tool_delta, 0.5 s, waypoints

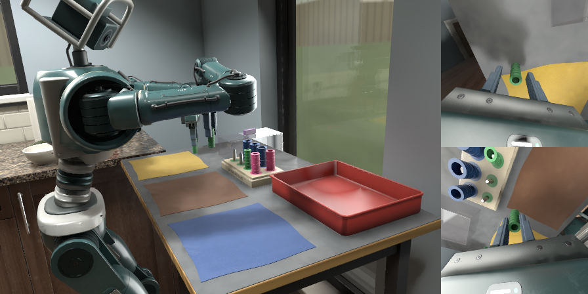R -47 258 1109, -1 100 0, -48 0 -88, 22. L -128 356 1390, 1 100 1, -3 1 -100, 51. Base. Camera 406, -2 27 96, 100 6 0

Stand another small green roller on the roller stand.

R580454509500501486497 L500500500 B500500500
